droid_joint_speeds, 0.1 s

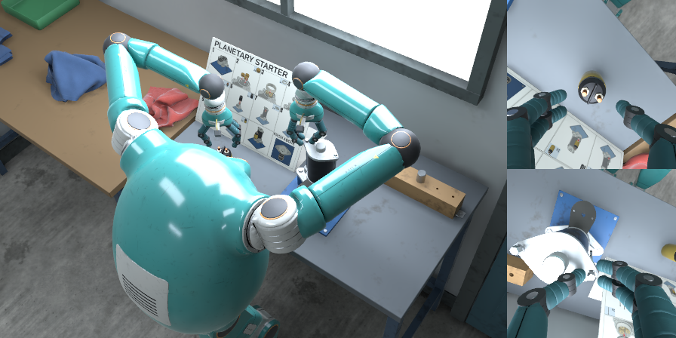R joints 102 49 -65 112 102 -96 -29, 386 -58 236, 0 0 -100, -43 90 1, 13, tips 0 -16 145, 12 14 146, -12 15 147. L joints 84 78 -73 140 -93 81 -148, 308 210 121, 1 0 -100, -65 76 0, 62, tips 0 40 146, 12 -39 147, -12 -39 147. Torso joints 467. Base. Camera -500 -706 1465, 45 44 -78, 63 -77 -8

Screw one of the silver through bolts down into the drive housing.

[-0.16, -0.07, 0.18, -0.10, -0.05, -0.17, -2.28, 0.89, 0.000, 0.000, 0.000, 0.000, 0.000, 0.000, 0.000, 0.000, 0.000, 0.00, 0.00, 0.00, -0.01, 0.00, 0.00, 0.00, 0.50, 0.000, 0.000, 0.000, 0.000, 0.000, 0.000, 0.000, 0.000, 0.000, 0.001, 0.000, 0.000, 0.00]
